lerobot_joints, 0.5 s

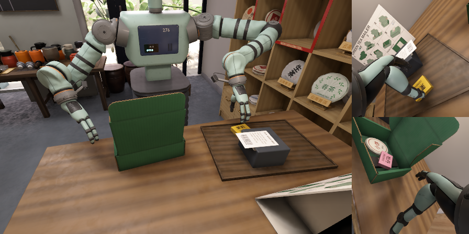R joints 15 43 6 115 88 -102 23, 447 -318 961, 0 0 -100, 87 50 0, 81, tips 13 -31 88, 18 111 89, 3 111 91. L joints 67 73 -76 124 63 -79 104, 464 236 956, 0 3 -100, -100 -3 0, 68, tips 12 1 105, 18 -80 105, 4 -79 105. Torso joints 294. Base. Camera 980 -140 1336, -81 20 -55, 24 97 0
{"right_j1.pos": 15.3, "right_j2.pos": 43.2, "right_j3.pos": 5.5, "right_j4.pos": 115.1, "right_j5.pos": 88.2, "right_j6.pos": -102.4, "right_j7.pos": 23.3, "right_grip.pos": 100, "right_thumb_x.pos": 12.8, "right_thumb_y.pos": -31.1, "right_thumb_z.pos": 88.5, "right_index_x.pos": 18.1, "right_index_y.pos": 110.5, "right_index_z.pos": 89.2, "right_middle_x.pos": 3.0, "right_middle_y.pos": 111.1, "right_middle_z.pos": 90.8, "left_j1.pos": 66.9, "left_j2.pos": 73.4, "left_j3.pos": -76.2, "left_j4.pos": 124.4, "left_j5.pos": 63.0, "left_j6.pos": -78.6, "left_j7.pos": 103.6, "left_grip.pos": 84, "left_thumb_x.pos": 12.4, "left_thumb_y.pos": 0.9, "left_thumb_z.pos": 104.5, "left_index_x.pos": 17.9, "left_index_y.pos": -79.6, "left_index_z.pos": 105.5, "left_middle_x.pos": 3.8, "left_middle_y.pos": -79.5, "left_middle_z.pos": 105.5, "t1.pos": 294.1, "forward.pos": 0.0, "left.pos": 0.0, "turn_left.pos": 0.0}

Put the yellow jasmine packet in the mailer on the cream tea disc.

{"right_j1.pos": 15.4, "right_j2.pos": 43.4, "right_j3.pos": 5.5, "right_j4.pos": 115.2, "right_j5.pos": 88.3, "right_j6.pos": -102.5, "right_j7.pos": 23.5, "right_grip.pos": 100, "right_thumb_x.pos": 12.8, "right_thumb_y.pos": -31.1, "right_thumb_z.pos": 88.4, "right_index_x.pos": 18.5, "right_index_y.pos": 110.8, "right_index_z.pos": 88.8, "right_middle_x.pos": 3.0, "right_middle_y.pos": 111.0, "right_middle_z.pos": 90.9, "left_j1.pos": 63.1, "left_j2.pos": 75.8, "left_j3.pos": -78.5, "left_j4.pos": 120.6, "left_j5.pos": 56.4, "left_j6.pos": -70.4, "left_j7.pos": 102.5, "left_grip.pos": 85, "left_thumb_x.pos": 12.3, "left_thumb_y.pos": 0.9, "left_thumb_z.pos": 104.5, "left_index_x.pos": 17.9, "left_index_y.pos": -79.8, "left_index_z.pos": 105.5, "left_middle_x.pos": 3.8, "left_middle_y.pos": -79.3, "left_middle_z.pos": 105.5, "t1.pos": 293.2, "forward.pos": 0.0, "left.pos": 0.1, "turn_left.pos": 0.0}
